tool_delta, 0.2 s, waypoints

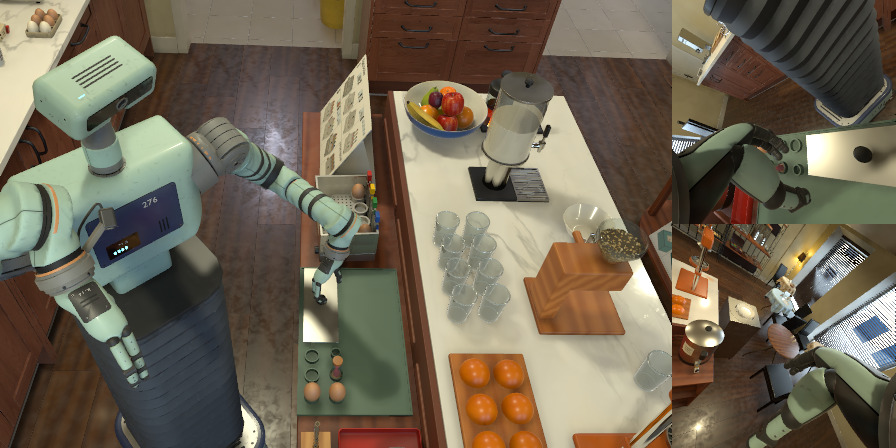R -239 684 387, 0 100 0, 66 0 -75, 81, tips 13 -10 103, 18 89 104, 3 90 105. L 54 1245 898, 30 95 4, 66 -24 71, 50, tips 13 -8 104, 18 -71 105, 3 -71 105. Base. Camera 1420, 4 74 67, 100 -5 0

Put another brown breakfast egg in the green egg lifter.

R500500500500500500500 L471455502502497500501t500500500i500500500m500500500 B500500500
